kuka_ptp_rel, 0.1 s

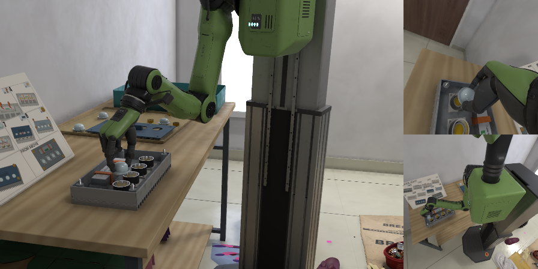R joints 7 4 114 -84 7, 505 -185 93, 0 0 -100, 99 -10 0, 18, tips 15 24 124, 15 70 126, 7 45 63, -10 43 56. Torso joints 760. Base. Camera 1219 506 461, -81 -52 -28, -54 84 2

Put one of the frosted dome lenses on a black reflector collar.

PTP_REL {A1 -0.47, A2 -0.22, A3 -1.17, A4 1.64, A5 -0.09}
GRIP(3.4)
